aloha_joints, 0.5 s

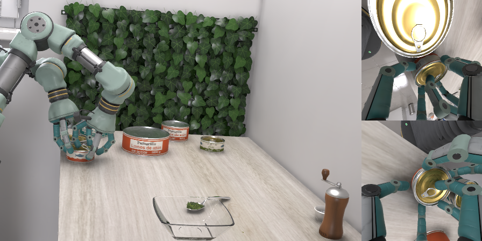R joints 145 -3 123 108 9 95 35, 346 -377 27, -9 33 -94, 72 67 17, 57, tips 0 -36 137, 32 19 137, -31 18 137. L joints 119 -21 -89 76 -88 74 52, 339 -323 30, 4 -42 -90, 90 -37 22, 69, tips 0 52 147, 19 -11 145, -46 -27 147. Torso joints 156. Camera -888 -1479 523, 82 52 -22, 55 -83 10
[2.076, -0.362, -1.549, 1.324, -1.543, 1.299, 0.915, 0.48, 0.000, 0.052, 0.147, 0.019, -0.011, 0.145, -0.046, -0.027, 0.147, 2.531, -0.056, 2.148, 1.876, 0.156, 1.662, 0.616, 0.40, 0.000, -0.036, 0.137, 0.032, 0.019, 0.137, -0.031, 0.018, 0.137, 0.156]

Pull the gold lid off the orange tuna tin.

[2.074, -0.361, -1.548, 1.325, -1.543, 1.297, 0.916, 0.38, 0.000, 0.036, 0.145, 0.013, -0.006, 0.142, -0.030, -0.009, 0.143, 2.528, -0.048, 2.145, 1.863, 0.151, 1.666, 0.616, 0.38, 0.000, -0.036, 0.138, 0.029, 0.017, 0.137, -0.031, 0.018, 0.137, 0.156]
